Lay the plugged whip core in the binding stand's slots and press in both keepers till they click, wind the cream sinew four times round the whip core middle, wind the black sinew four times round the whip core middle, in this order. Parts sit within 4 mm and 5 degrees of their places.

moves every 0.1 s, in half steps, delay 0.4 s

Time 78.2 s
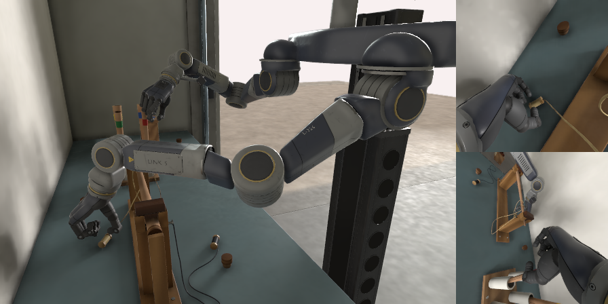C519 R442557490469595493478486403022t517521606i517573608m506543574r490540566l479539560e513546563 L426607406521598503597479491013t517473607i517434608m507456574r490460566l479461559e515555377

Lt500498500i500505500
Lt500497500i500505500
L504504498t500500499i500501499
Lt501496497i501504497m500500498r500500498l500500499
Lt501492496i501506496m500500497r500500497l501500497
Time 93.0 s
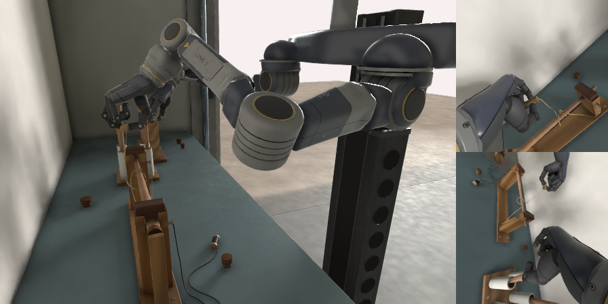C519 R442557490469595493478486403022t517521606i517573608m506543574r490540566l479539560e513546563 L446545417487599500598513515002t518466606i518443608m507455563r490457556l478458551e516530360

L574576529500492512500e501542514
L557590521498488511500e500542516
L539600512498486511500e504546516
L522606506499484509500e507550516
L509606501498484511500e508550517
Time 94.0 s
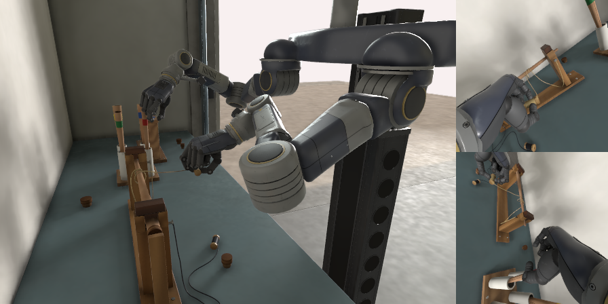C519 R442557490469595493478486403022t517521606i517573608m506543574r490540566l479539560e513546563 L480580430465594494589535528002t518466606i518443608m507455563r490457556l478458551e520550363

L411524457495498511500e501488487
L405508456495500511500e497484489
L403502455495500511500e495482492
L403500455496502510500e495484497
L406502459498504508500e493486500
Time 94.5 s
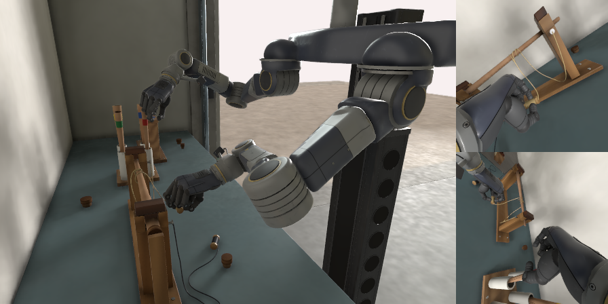C519 R441557490469595493478486403022t517521606i517573608m506543574r490540566l479539560e513546563 L465601423456589486581546537002t518466606i518443608m507455563r490457556l478458551e522556364

L415504462499506506500e491486504
L428506468501506503500e492490505
L449512476504506493500e495492504
L467520485507504485500e494494506
L482522491508504484500
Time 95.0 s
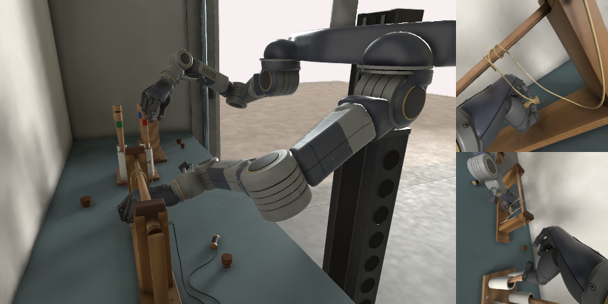C519 R442557490469595493478486403022t517521606i517573608m506543574r490540566l479539560e513546563 L438604412449584483577554534002t518466606i518443608m507455563r490457556l478458551e521552363

L490520496507504485500
L498512496504500490500
L501504498
hold
Lt500491496i502510495
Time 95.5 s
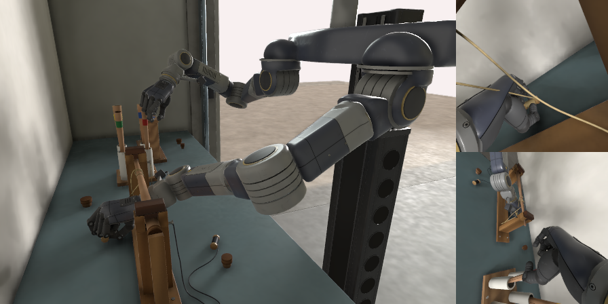C519 R442557490469595493478486403022t517521606i517573608m506543574r490540566l479539560e513546563 L425609406455588488583546532002t518466606i518443608m507455563r490457556l478458551e519550364

hold
hold
hold
hold
hold
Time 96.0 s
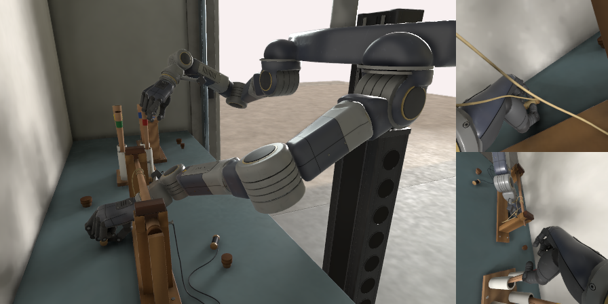C519 R442557490469595493478486403022t517521606i517573608m506543574r490540566l479539560e513546563 L425611406459591490585542532002t518466606i518443608m507455563r490457556l478458551e519550364

hold
hold
hold
hold
hold
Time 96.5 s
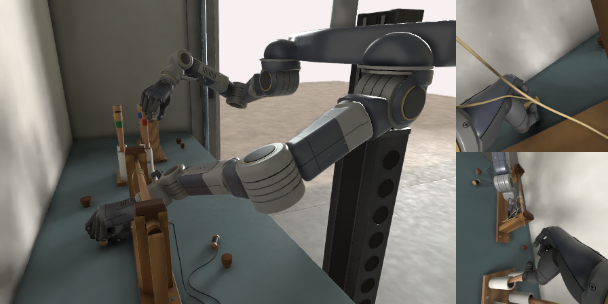C519 R442557490469595493478486403022t517521606i517573608m506543574r490540566l479539560e513546563 L425611406459591490585542532002t518466606i519443608m507455563r490457556l478458551e519550364

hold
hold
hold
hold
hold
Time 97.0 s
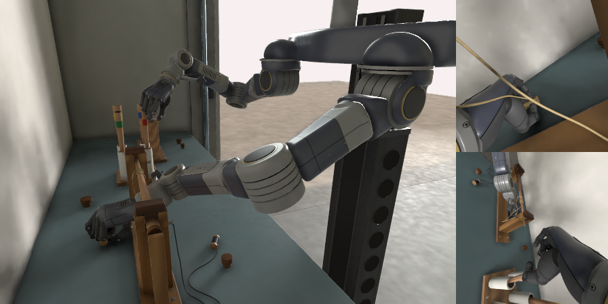C519 R442557490469595493478486403022t517521606i517573608m506543574r490540566l479539560e513546563 L425611406459591490585542532002t518466606i519443608m507455563r490457556l478458551e519550364

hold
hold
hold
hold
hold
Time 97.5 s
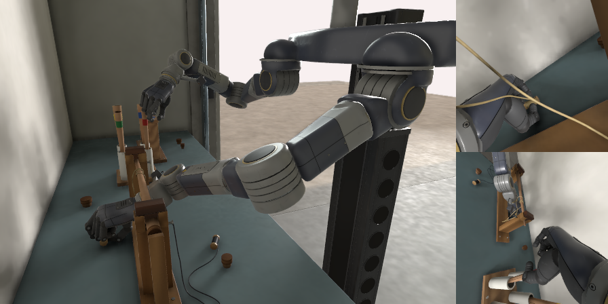C519 R442557490469595493478486403022t517521606i517573608m506543574r490540566l479539560e513546563 L425611406459591490585542532002t518466606i519443608m507455563r490457556l478458551e519550364

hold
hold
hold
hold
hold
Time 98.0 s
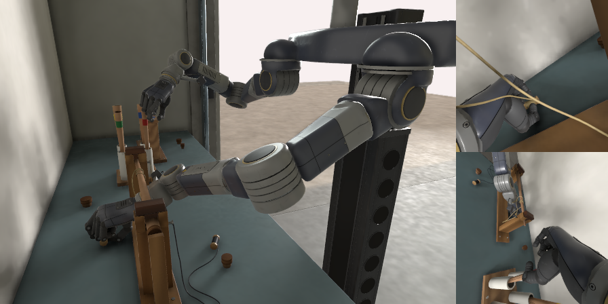C519 R442557490469595493478486403022t517521606i517573608m506543574r490540566l479539560e513546563 L425611406459591490585542532002t518466606i519443608m507455563r490457556l478458551e519550364

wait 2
Rt500501500i500499499 L503498499t500492496i501509495m500500501
Rt501507498i501492497m500500499r500500499l500500499 L503496499499500502500t499498499i500501498m500501505r500500503l500501501
Rt500503500i500496500m500500501r500500501l501500500 L503490499499500506500t499505501i499492499m499499507r500503505l500501505
Rt500506499i500495499m500501500r500500499l500500499 L503484499495500511500t499508500i499489499m499501510r500502505l501502505
Rt501514496i502488495m500500498r500500497l500500498 L505480499493500515500t500509501i499490500m500502505
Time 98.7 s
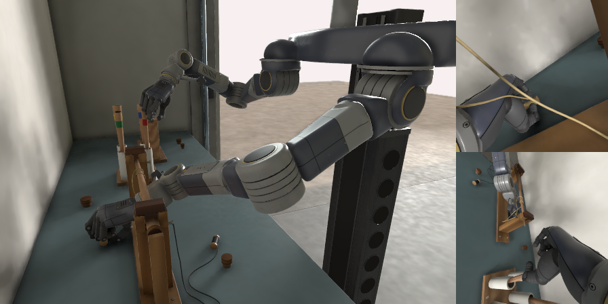C519 R442557490469595493478486403022t517521606i517573608m506543574r490540566l479539560e513546563 L425611406459591490585542532002t518466606i519443608m507455563r490457556l478458551e519550364

Rt500499500i500498500m500501500r500501500l500500501 L507478500491498515500t500505500i499495500m500501504r500500502l500500502
Rt501505498i501493498m500500499r500500499l500500499 L517472503487496518500t500501500i500499500r500500502l500500502e497498505
Rt500492503i499507504m500500502r500500502l500500501 L533468511487496518500r500500502e496496502
Ri499506502 L561474519493498507500r500500502l500500502e505496489
R504496498 L585482526501498494500r500500502
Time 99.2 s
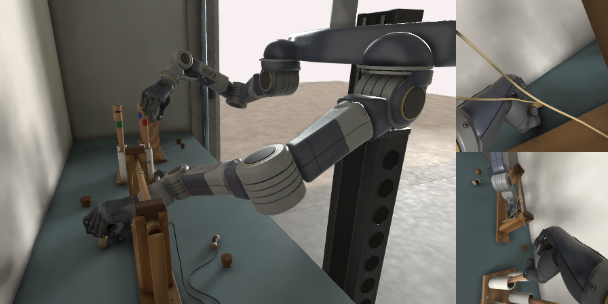C519 R442557490469595493478486403009t517530605i518564606m506544573r490540565l479539558e513546563 L425608406453587487582549531013t517473606i517433607m506457573r490459562l478460556e519550364

R511486493502496501500 L596488531505500484500r500500502l501500501
R523478486502490501500 L598490532507500481500e512502484
R538470469504482500500 L598490534509500477500e506500490
R553470452506474501500 L597488533508500475500l500501501e504502493
R559480438508468502500 L588476521507504474500e508496486
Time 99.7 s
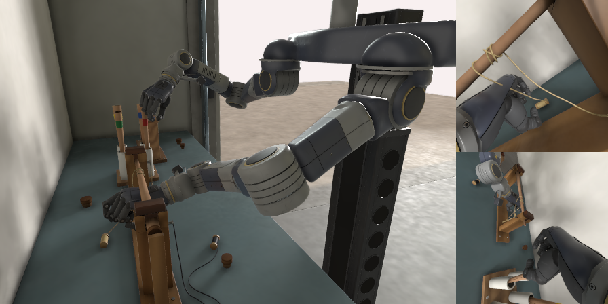C519 R442557490469595493478486403014t518526606i517567608m506543574r490540566l478539559e513546563 L437601410446582480576558529015t517474606i517432608m506457574r490459565l478460559e521550362

R564492426509466501500 L577460505504508474500e512482472
R562504421509464501500 L559438477503514476500e524460449
R562516418509464501500 L543422453500520477500e539442428
R558524416509464501500 L534418441499524478500e556434420
R556528417510464499500 L530420436498524480500
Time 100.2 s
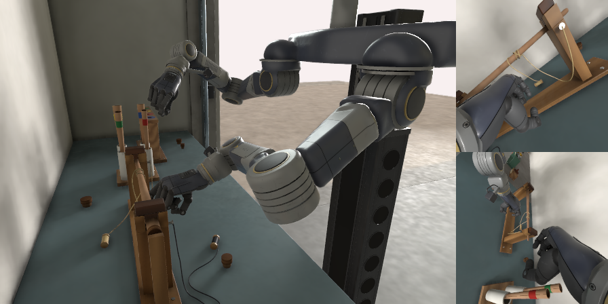C519 R452551480469595492498491400015t518526607i517568608m506543574r490540566l478539559e508541562 L463598418464592487587539531015t517474606i517432608m506457574r490460566l479461560e523550358

R555532419508464498500e439492446 L530422432497522482500
R555538419507466500500e442494441 L533426431497522486500
R552542419507466500500e443498432 L534428429497522489500
R549546420508464498500e443504421 L533432427496520491500
R545550419508464498500e447508411 L534436425496518495500
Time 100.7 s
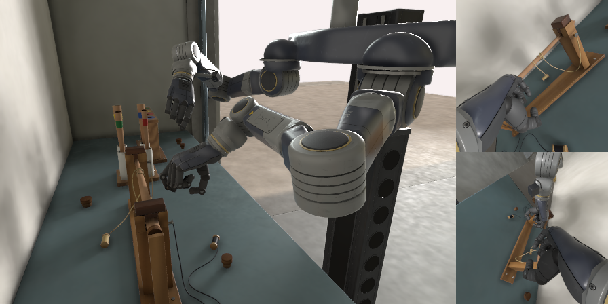C519 R468555458472595491532500405015t518526607i517568608m506543574r490540566l478539559e494538552 L475578407481598491597520515015t517474606i517432608m506457574r490460566l478461560e535536340

R544552421508464498500e453510408 L535438423497518498500
R541554425508464498500e461512406 L539442421497516498500
R538558427508466498500e470514404 L542444420496514500500
R536562430508466498500e478516402 L543448418496514502500
R532564433509466496500 L544454417495514504500
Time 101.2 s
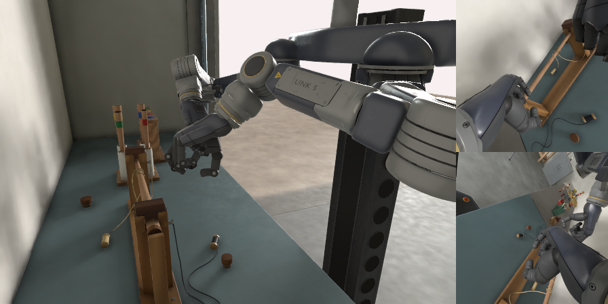C519 R481568435477597490561507421015t518526607i517568608m506543574r490540566l478539559e478537532 L484559387489599490599511495015t517474606i517432608m506457574r490460566l478461560e561524326

R526568438509464496500 L547460416495512504500
R522572445509464496500 L548466417497512505500
R512574458508468498500e509522421 L547474423497510505500
R502572471507472497500e511518436 L543482433497506505500
R497556486504478498500 L534488453496504502500
